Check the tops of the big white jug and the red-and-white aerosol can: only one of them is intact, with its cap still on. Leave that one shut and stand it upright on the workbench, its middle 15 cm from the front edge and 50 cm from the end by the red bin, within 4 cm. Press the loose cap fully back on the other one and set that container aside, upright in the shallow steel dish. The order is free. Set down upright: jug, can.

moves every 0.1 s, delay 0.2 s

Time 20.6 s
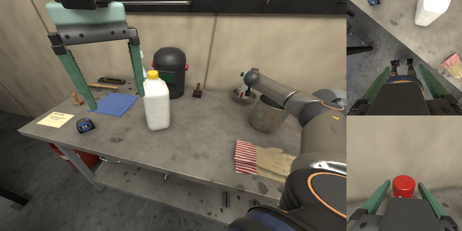C540 R614576434548527583586500450079e598556314 L471536307499600507588498547080e426505257

R486481476 L502506549517506505500e509505507
R490486484 L503505548517506504500e508506507
R495493492 L502504543517506504500
R498497497 L502503536517506504500
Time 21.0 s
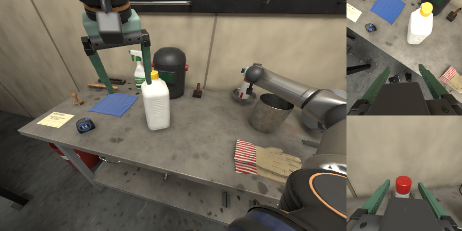C540 R607567422548527583587500450079e606552306 L472538326494595530592494538080e431505259

L502502532517506504500
L502502533518506504500
L502502536517506504500
L503502538517506504500
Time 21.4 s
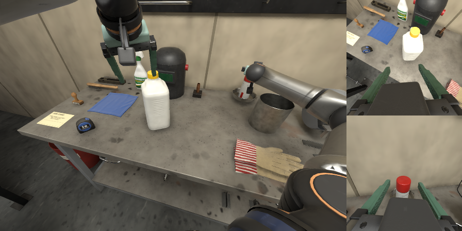C540 R606565420548528583586500450079e607551305 L473539342492584553596491528080e431507261

L503502539517506504500e503508507
L504502539517506505500e505508507
L504502540517506505500e506511508
L504502539517506504500
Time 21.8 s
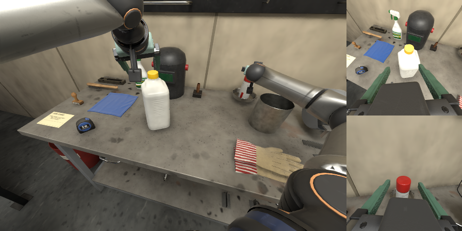C540 R606565420548528583586500450079e607551305 L474540359493568573598491518080e431511263

L503501539517506503500
L504501538517506504500
L504502533516505504500
L503504526514505503500
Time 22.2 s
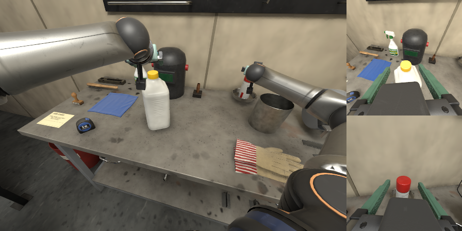C540 R606565420548528583586500450079e606551305 L476541376496547588600495507080e434517267

L502508517510504502500
L501514510506502501500
L501511505
L500505501
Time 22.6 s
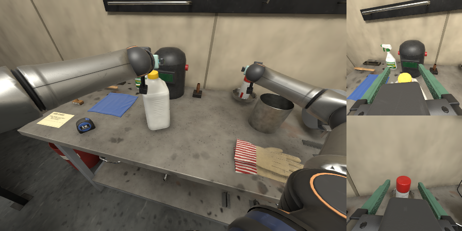C540 R606565420548528583586500450079e607551305 L477543387500528596600499500080e437525271

hold
hold
L499507501500500500496e501500500
L499514501500500500491
